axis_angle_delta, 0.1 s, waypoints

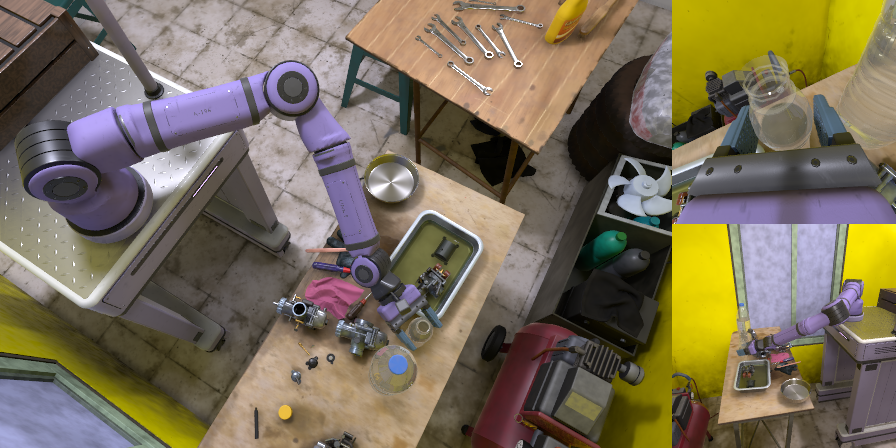R 986 53 95, 89 -33 -30, -35 -94 0, 67. Camera 939 -145 1099, -24 30 -92, 86 51 -5

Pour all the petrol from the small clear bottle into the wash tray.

position: 0.0 -0.1 -0.1; rotation: -0.58 0.80 0.12 0.3; gripper: 6.1
